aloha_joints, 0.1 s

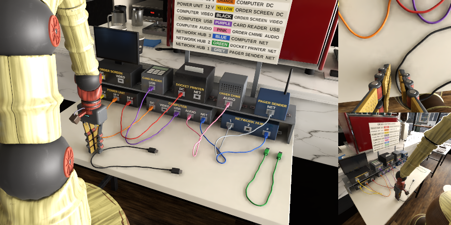R joints -48 15 36 105 0 23 29, 343 346 23, 0 0 -100, 31 -95 0, 16. Torso joints 172. Base. Camera -83 -434 682, 62 60 -51, 71 -70 3
[-0.833, 0.266, 0.631, 1.837, 0.003, 0.403, 0.510, 0.12, 0.172, 0.000, 0.000, 0.000]

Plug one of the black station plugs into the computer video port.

[-0.834, 0.256, 0.627, 1.842, 0.003, 0.412, 0.511, 0.12, 0.172, 0.000, 0.000, 0.000]
